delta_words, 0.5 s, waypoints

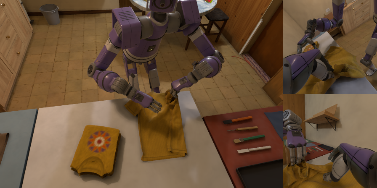R 118 749 518, 64 76 13, 59 -37 -72, 48, tips 15 15 125, 21 78 125, 4 78 125, -13 79 121. L 240 768 619, -1 100 3, 98 0 22, 0, tips 15 -38 125, 20 -51 126, 4 -50 126, -13 -47 122. Base. Camera 1695, 4 79 62, 100 -5 0

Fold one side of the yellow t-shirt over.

R right 20 down 10 away 30 tipaway 8 cw 7 tipright 4 open 1t500500500i500500500m500500500r500500500 L down 1 tipaway 0t504467484i499521490m500510494r500500500 B500500500
